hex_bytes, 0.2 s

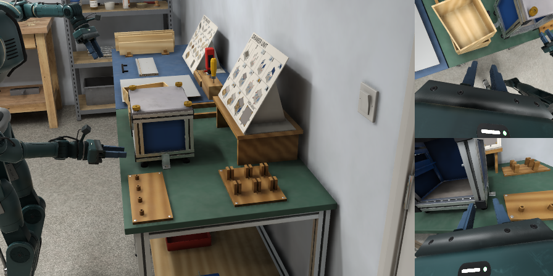R -313 750 1574, 93 21 29, 31 -7 -95, 41. L -471 523 2055, 47 85 -25, -35 -9 -93, 30. Base. Camera 1641, -1 41 91, 100 2 0

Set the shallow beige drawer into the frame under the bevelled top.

94188D6DD9855E1741A1A8F68039B785C6F86A9BB0800800800
